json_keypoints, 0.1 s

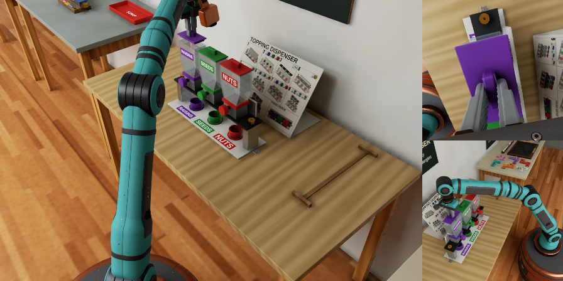R 674 556 369, 0 0 -100, 100 7 0, 13. Base. Camera -52 -683 1000, 41 65 -64, 83 -56 -4
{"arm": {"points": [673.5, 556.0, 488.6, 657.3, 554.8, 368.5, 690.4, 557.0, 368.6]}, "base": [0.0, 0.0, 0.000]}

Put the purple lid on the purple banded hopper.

{"arm": {"points": [674.5, 556.1, 485.5, 664.9, 555.4, 365.4, 685.0, 556.7, 365.5]}}
